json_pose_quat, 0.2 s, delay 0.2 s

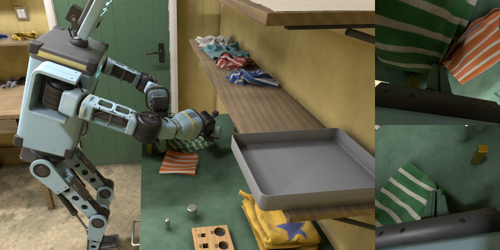R 659 -15 824, 26 56 -79, 91 -41 1, 2. L 415 -97 837, 2 -31 -95, 40 -87 29, 2. Base. Camera 407 -1305 1600, 9 88 -47, 99 -10 0
{"right": {"position": [0.659, -0.015, 0.824], "rotation": [0.173, -0.793, -0.516, -0.276], "gripper": 0.002}, "left": {"position": [0.415, -0.097, 0.837], "rotation": [0.156, 0.966, 0.206, -0.021], "gripper": 0.002}, "base": [0.000, 0.000, 0.000]}

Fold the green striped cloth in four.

{"right": {"position": [0.659, -0.014, 0.824], "gripper": 0.017}, "left": {"position": [0.416, -0.099, 0.836], "rotation": [0.144, 0.967, 0.207, -0.023], "gripper": 0.012}}
